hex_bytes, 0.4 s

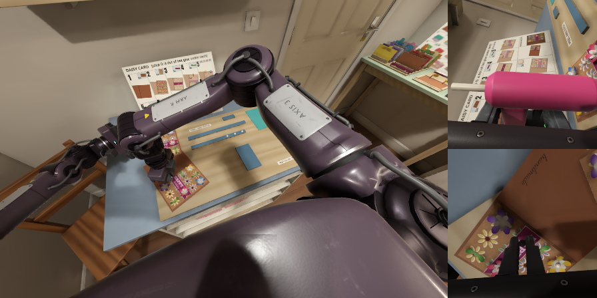R -212 550 248, 0 100 0, 7 0 100, 9. L -355 457 432, 59 11 80, 8 98 -19, 48. Base. Head -23 55. Camera 600, 0 82 57, 100 0 0

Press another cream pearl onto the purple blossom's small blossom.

9066AB8217FF8087F2F1E800800800800800800928800800800800800
